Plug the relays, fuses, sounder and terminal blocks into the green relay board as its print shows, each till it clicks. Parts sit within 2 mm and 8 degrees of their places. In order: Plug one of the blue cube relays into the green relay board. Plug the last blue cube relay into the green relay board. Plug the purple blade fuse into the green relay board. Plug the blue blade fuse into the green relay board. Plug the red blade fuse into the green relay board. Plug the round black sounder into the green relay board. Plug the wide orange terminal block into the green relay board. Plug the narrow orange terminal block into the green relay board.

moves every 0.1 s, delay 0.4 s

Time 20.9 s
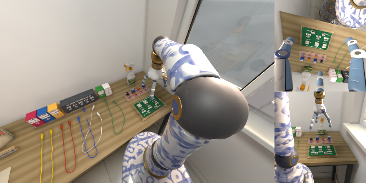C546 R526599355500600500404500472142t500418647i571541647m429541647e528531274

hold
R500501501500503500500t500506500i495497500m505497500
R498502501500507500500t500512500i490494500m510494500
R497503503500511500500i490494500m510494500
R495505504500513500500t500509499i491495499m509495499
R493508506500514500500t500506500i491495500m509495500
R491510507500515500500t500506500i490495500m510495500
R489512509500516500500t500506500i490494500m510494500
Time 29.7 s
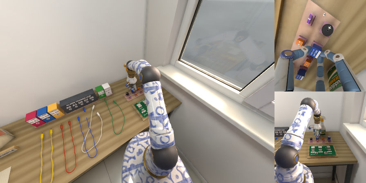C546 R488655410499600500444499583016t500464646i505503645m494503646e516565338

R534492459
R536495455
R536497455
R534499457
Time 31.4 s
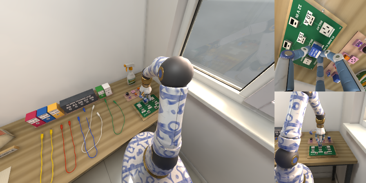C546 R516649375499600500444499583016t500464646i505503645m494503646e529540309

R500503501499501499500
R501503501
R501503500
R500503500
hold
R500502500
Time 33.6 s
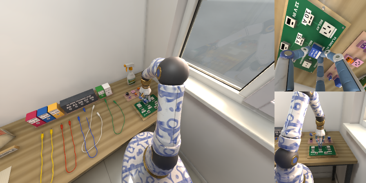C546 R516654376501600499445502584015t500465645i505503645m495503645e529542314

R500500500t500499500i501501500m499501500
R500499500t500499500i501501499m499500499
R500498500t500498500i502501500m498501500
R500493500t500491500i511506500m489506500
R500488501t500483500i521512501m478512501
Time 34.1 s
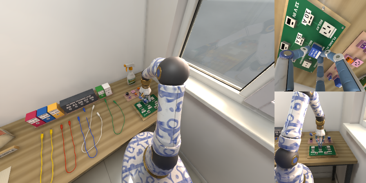C546 R516653376501600498445502584018t500463646i506504646m494504646e529541313

R500484505t500481501i529516501m471516501
R499483513t500488501i524513501
R499487527t500496500m486508500
R499493540t500502500
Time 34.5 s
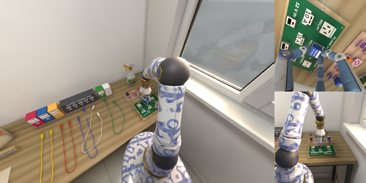C546 R516652375500600499445501584025t500460646i509506645m491506646e529541312

R499500549t500503500
R498503553501499501500t500504500
R498504555t500504500
R498505556t500505500
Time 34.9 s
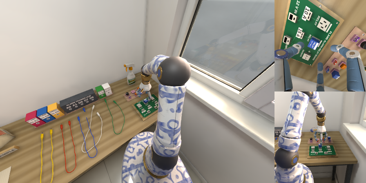C546 R516646379500600499445501584076t500443647i535520647m465520647e529542313

R497506553t500505500
R498507550t500505500
R499508540502500500500t500505500
R499509530
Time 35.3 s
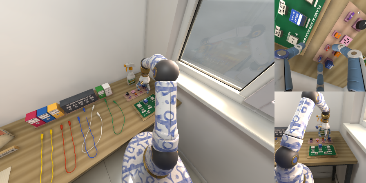C546 R515646402499600498445501583079t500447647i538522647m461522647e529553329

R499508517
R499507509
hold
R500502501
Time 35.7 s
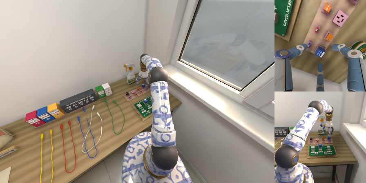C546 R514648421499600498445501583075t500452647i538522647m461522647e527571344

hold
hold
hold
hold
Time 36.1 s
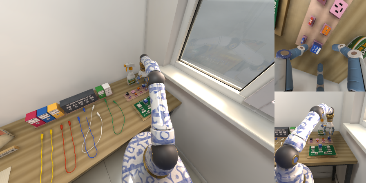C546 R514651427499600500444500583074t500455647i538522647m461522647e526578347

hold
R500504500t500505500i496497500m504497500
R500508500
R500510500t500505500i496498500m504497500
R499509500t500505500i495498500m505498500
R499506500t500505500i495498500m505498500
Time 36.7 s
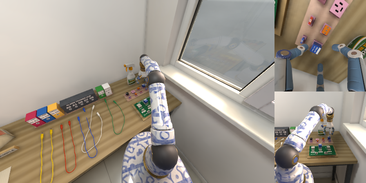C546 R514652427499600500444499583074t500455647i538522647m461522647e526578347

R500503500500500499500t500505500i496497500m505498500
Rt500502500i496497500m505497500
Rt500499500i496497500m504497500
Rt500499500i495498500m504497500
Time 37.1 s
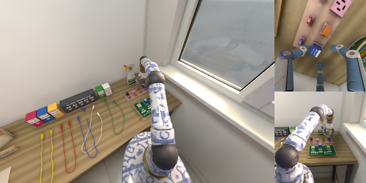C546 R514655427499600500445499583063t500460647i534520647m465520647e526579348

Ri495498500m505497500
Ri495498500m505497500
Ri496497500m505497500
Ri496497500m505497500
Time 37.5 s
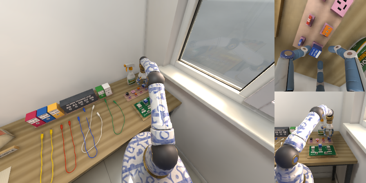C546 R514656427500600500445500583053t500463647i529517647m471517647e525579348

Ri496497500m505497500
Ri496497500m505497500
Ri495498500m505497500
Ri495498500m505497500
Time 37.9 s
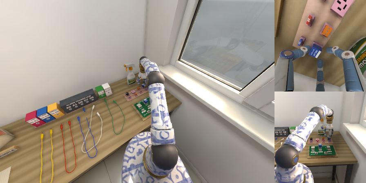C546 R514656427500600500445500583045t500462647i523514647m477513647e525579348

Ri495498500m505497500
Ri495497500m505497500
Ri496497500m505497500
Ri495497500m505497500
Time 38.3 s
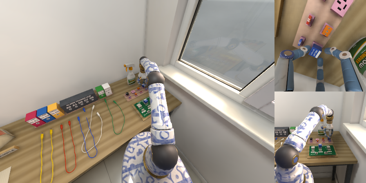C546 R514656427500600500445500583037t500462647i519511647m483510647e525579348

Ri495497500m505497500
Ri495497500m505497500
Ri495497500m506497500
Ri495497500m505497499
